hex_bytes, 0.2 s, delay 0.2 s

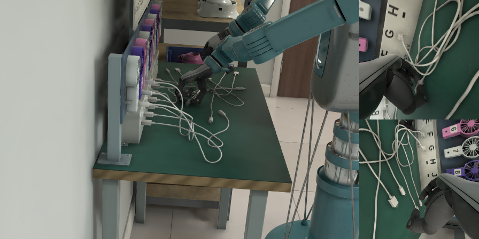R 146 528 1831, -22 86 47, -90 0 -43, 15, tips 17 26 106, 18 68 107, 7 43 74. L 64 605 1562, -12 89 -45, 97 0 -25, 0, tips 17 -36 106, 19 -58 107, 6 -44 71. Base. Camera 605, 2 39 92, 100 -6 0

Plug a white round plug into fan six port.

800800800800800800D798008008008008008008008008006FC83B7F883680A85AFFF8008498477F77C48418007FF7DE800800800
